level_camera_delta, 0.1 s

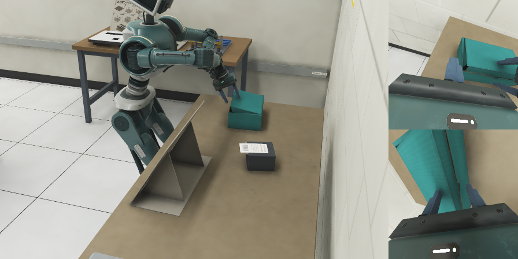R 203 851 1985, 45 89 -9, -87 45 17, 60. L 215 815 2143, 86 48 -17, -19 0 -98, 0. Base. Camera 1757, 1 46 89, 100 -1 0

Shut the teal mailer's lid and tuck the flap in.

R498523500500500500499 L500501500 B500500500
